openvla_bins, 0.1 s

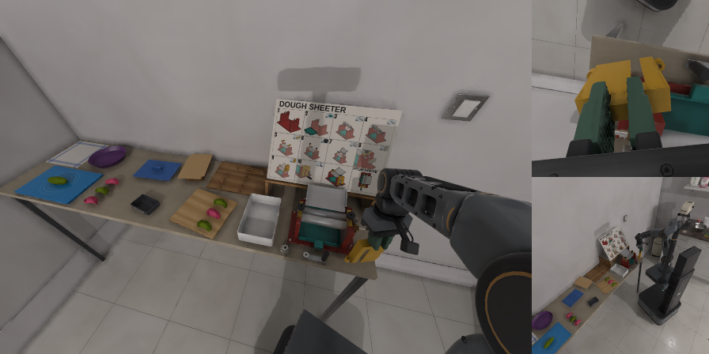R 309 179 536, 3 87 49, -99 8 -8, 15. Base. Head 33 44. Camera 669, 0 -72 -69

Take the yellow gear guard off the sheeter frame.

123 129 128 128 138 137 0 128 128 128 128 128
